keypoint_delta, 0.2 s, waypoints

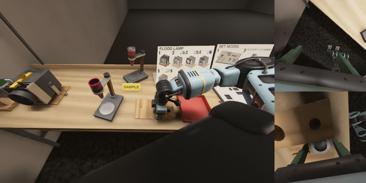R 126 517 285, 1 100 0, -2 0 -100, 75. L -552 201 34, 0 100 0, 92 0 38, 110. Base. Head -22 48. Camera 1344, 0 75 66, 100 0 0

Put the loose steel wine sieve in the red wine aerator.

R500500500499500464501499537 L500500500 B500500500 E500500
